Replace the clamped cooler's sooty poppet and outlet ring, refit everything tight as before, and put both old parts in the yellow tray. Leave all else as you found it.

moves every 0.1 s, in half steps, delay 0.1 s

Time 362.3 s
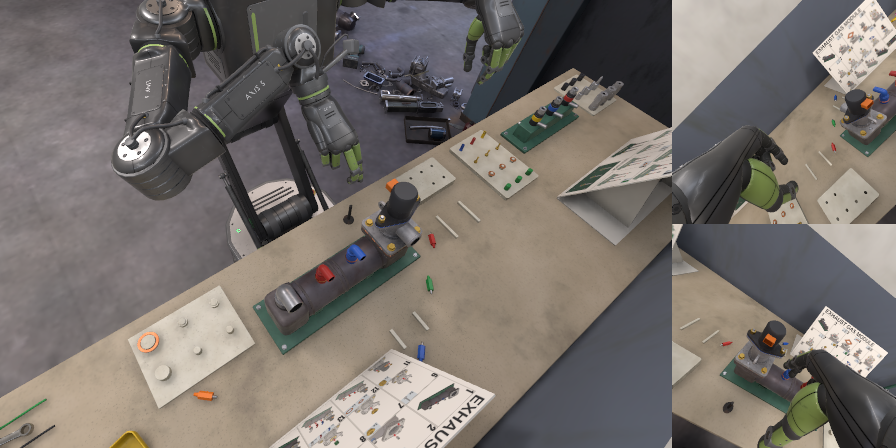C558 R516639374507600505558500419096t515489623i523605624m506600625r490540566l478539560e442609343 L581608409500600500457499590015t515474624i515433625m507456574r490460566l479461560e600603486

Rm500506500
R505500507t500501500i500498501m501500500
R516506515m500499500e520486501
R528516523m500498500e532482505 L499498502e499502502
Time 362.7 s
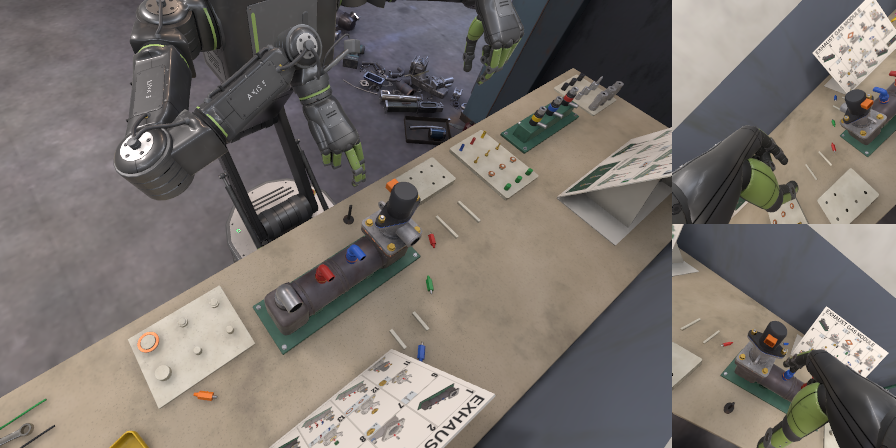C558 R517639375507600505558500419096t516489623i524605624m506605625r490540566l478539560e443609343 L581608409500600500457500590015t515474624i515433625m507456574r490460566l479461560e600603486

R535524526e544496510
R534526525t499506501i500499500m500498500
R520528516499500502500t500511503i500497501m500496501r500500499l501500499
R508522509t500508501i500495500m500494500r501500500l501500500
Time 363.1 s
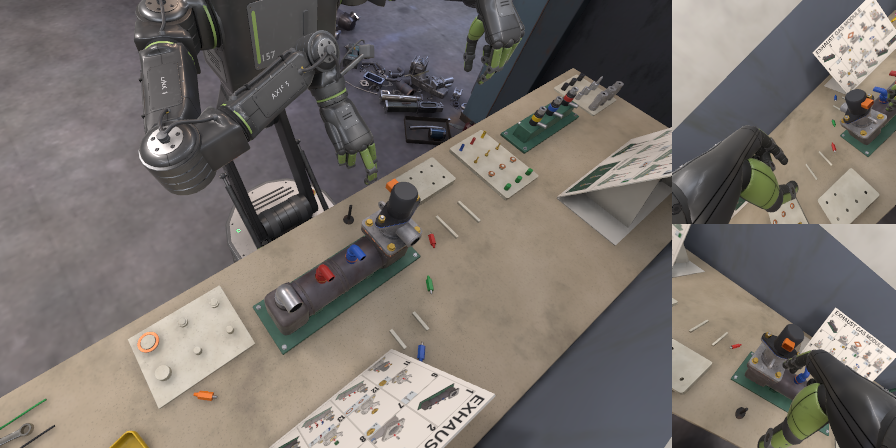C558 R525645380506600505558500419093t515495625i524603625m506602625r490540566l479539559e453608345 L581609409500600500457499590015t515474624i515433625m507456574r490460566l479461560e600603486

R502520507499500502500i500495500m500495500r500500501
R502520507497500503500t500507499i500490500m500489500r500500501
R502522504t499499500i500501500m500499500
R502524501497500503500t500505500i500498500m500496500r500500498l500500499
